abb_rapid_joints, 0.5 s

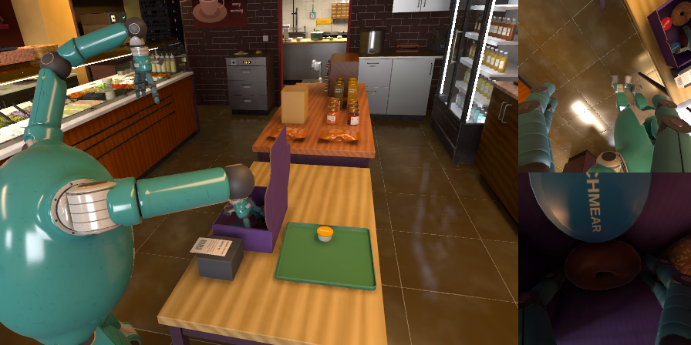R joints 93 41 -96 92 62 -81 42, 544 -164 26, 35 -35 -87, 78 62 6, 100, tips 0 -58 145, 12 58 147, -12 59 147. L joints -19 146 56 77 137 -106 120, 395 283 467, 0 0 -100, 0 -100 0, 126, tips 0 75 145, 12 -74 147, -12 -74 147. Torso joints 474. Base. Camera -91 -983 751, 56 71 -43, 77 -63 -4
T_ROB_R: MoveAbsJ [93.1,40.5,-95.8,92.2,61.8,-80.9,41.6], vmax, fine, tool0;
T_ROB_R: g_MoveTo 99.7;
T_ROB_R: Set_thumb [0.0,-58.2,145.2];
T_ROB_R: Set_index [11.5,58.4,146.9];
T_ROB_R: Set_middle [-11.5,58.8,146.8];
T_ROB_L: MoveAbsJ [-18.9,146.3,55.9,77.0,137.1,-106.0,120.0], vmax, fine, tool0;
T_ROB_L: g_MoveTo 126.1;
T_ROB_L: Set_thumb [0.0,75.1,145.4];
T_ROB_L: Set_index [11.5,-74.1,146.5];
T_ROB_L: Set_middle [-11.5,-74.1,146.5];
Set_torso [474.1];
Set_base [0.0,0.0,0.0];

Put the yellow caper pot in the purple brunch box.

T_ROB_R: MoveAbsJ [101.9,46.5,-91.0,99.0,71.1,-87.4,38.2], vmax, fine, tool0;
T_ROB_R: g_MoveTo 99.9;
T_ROB_R: Set_thumb [0.0,-59.2,146.1];
T_ROB_R: Set_index [11.5,58.1,146.9];
T_ROB_R: Set_middle [-11.5,59.0,146.5];
T_ROB_L: MoveAbsJ [-18.9,146.3,55.9,77.0,137.1,-106.1,120.1], vmax, fine, tool0;
Set_base [-0.1,0.0,0.0];
